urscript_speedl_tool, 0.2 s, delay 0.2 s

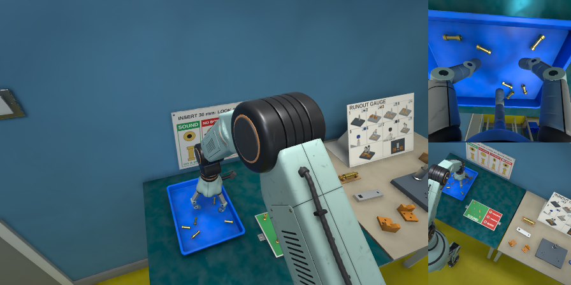R -16 672 474, 0 100 0, -12 0 -99, 72, tips 0 -44 147, 39 22 147, -38 22 146. Base. Camera 732, 0 63 78, 100 0 0

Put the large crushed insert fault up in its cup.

speedl(in_tool([-0.020, 0.015, 0.002, 0.00, 0.00, 0.00]), a=5)
rq_move(161)
set_thumb([0.000, 0.044, -0.045])
set_index([-0.055, -0.029, -0.070])
set_middle([0.054, -0.031, -0.074])
set_base([0.000, 0.000, 0.00])
